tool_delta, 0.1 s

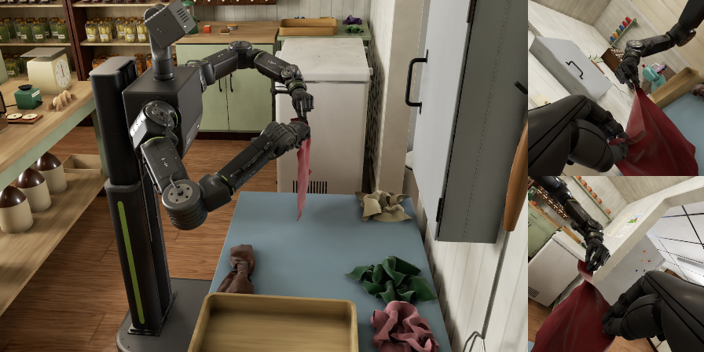R 81 629 1375, 24 83 50, 35 -56 75, 0, tips 12 33 105, 19 38 104, 6 42 106, -8 36 47, -18 35 42. L 107 643 1593, 11 83 -55, -15 56 82, 0, tips 13 -34 103, 19 -45 105, 5 -46 103, -9 -36 47, -18 -35 43. Base. Camera 1675, -1 47 88, 100 3 0

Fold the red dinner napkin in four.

R499499500500500500500t503515494i499496498m498493497r500499501l501499501 L500500501t501494498i499504498m500502499r500500500l500500500 B500500500
